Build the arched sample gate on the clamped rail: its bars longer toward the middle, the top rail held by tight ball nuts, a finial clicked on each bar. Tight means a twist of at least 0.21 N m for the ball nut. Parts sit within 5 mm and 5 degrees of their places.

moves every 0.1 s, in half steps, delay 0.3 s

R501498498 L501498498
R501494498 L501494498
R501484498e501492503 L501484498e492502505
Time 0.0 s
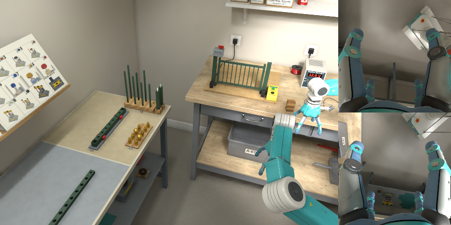C536 R657721514501600499422500437126t500427623i572500623m500572623r428500623e729676515 L597719451500600501578499563126t500573623i573500623m500427623r427500623e578679382

R503470497e501480503 L503470497e488498508
R503460497e501470503 L503460497e488488508
R503452499e500464500 L501452496e493480508
R501442498e499460497 L501444498e497474509
R501446498e499462497 L502448501e497472509
R501454498e500462500 L502454501e498470506
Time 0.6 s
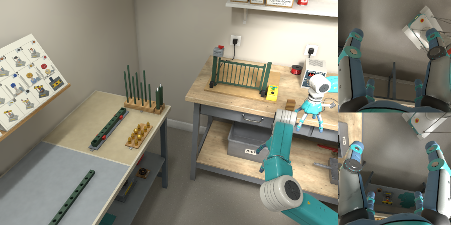C536 R657716514501600499422500437126t500427623i572500623m500572623r428500623e729672515 L597714451500600501578499563126t500573623i573500623m500427623r427500623e577678384

R501454498e501460498 L501454498e499468504
R501456498e500462500 L501456498e497468503
R501456498e500462500 L501456498e498468506
R502454501e500460500 L503454499e499468504
R502454501e500460500 L501454498e499468504
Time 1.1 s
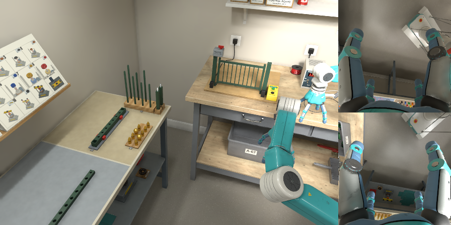C536 R657702514501600499422500437126t500427623i572500623m500572623r428500623e728661514 L597700451500600501578499563126t500573623i573500623m500427623r427500623e576670386

R501458498e500462500 L501456498e499468504
R501456498e500462500 L501456498e499468504
R501456498e500462500 L503456499e498470506
R501458498e499464502 L503458499e498472506
R501456498e499464502 L501458498e498470506
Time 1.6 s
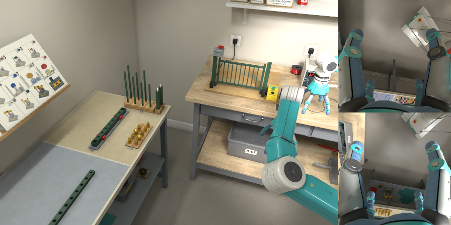C536 R657690514501600499422500437126t500427623i572500623m500572623r428500623e728648514 L597688451500600501578499563126t500573623i573500623m500427623r427500623e575659387

R503458499e499464502 L501460498e496472505
R503466499e500466504 L501466498e496476505
R501476498e502474507 L501476498e493484506
R501488498e500490504 L500488500e495498507
hold
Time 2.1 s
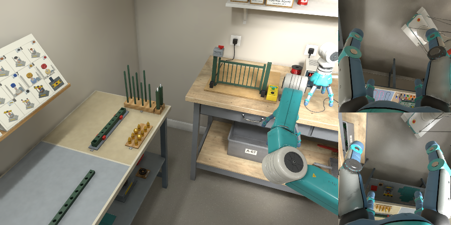C536 R657680514501600499422500437126t500427623i572500623m500572623r428500623e728640514 L597678451500600501578499563126t500573623i573500623m500427623r427500623e575653388

hold
L503494497
hold
hold
B504500502
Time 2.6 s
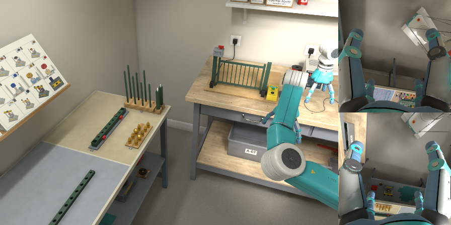C536 R657677514501600499422500437126t500427623i572500623m500572623r428500623e728637515 L597675451500600501578499563126t500573623i573500623m500427623r427500623e574651390

B512500506
B520500512
B528501519
B537501524
B545502524
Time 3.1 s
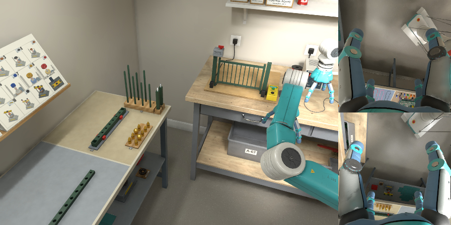C536 R656676515501600499422500437126t500427623i572500623m500572623r428500623e726637517 L596675452500600501577499563126t500573623i573500623m500427623r427500623e573651391

B551503526
R497500503 B557504529
L498498499 B563505529
B566505527
B569506526
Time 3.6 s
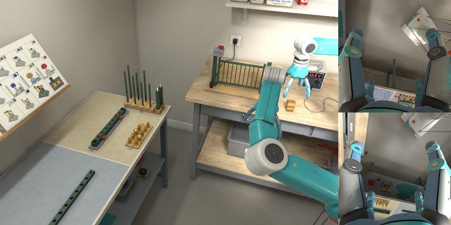C536 R628677529501600499430500429126t500427623i572500623m500572623r428500623e694637540 L576675459500600501570500571126t500573623i573500623m500427623r427500623e558651396

B569506525
B569507520
B569507516
B566508515
B561508514
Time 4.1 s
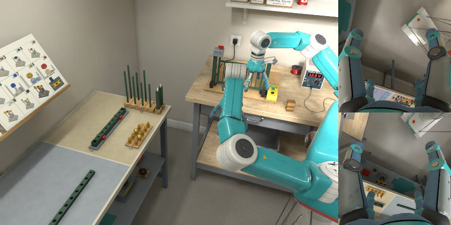C536 R589677542501600499441500419126t500427623i572500623m500572623r428500623e657637561 L547675465500600501559499581126t500573623i573500623m500427623r427500623e541651399

B557508511
B551509506
B545509502
B538510499
B530510495
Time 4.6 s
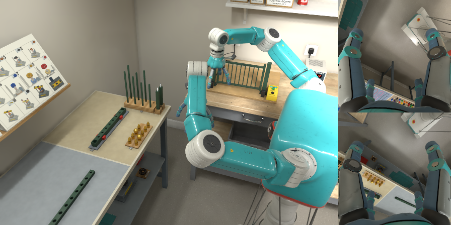C536 R546677551501600499453500412126t500427623i572500623m500572623r428500623e612637580 L516675470500600501547499588126t500573623i573500623m500427623r427500623e519651404

B521511490
B512511485
B505511482
B505511488
B512510496
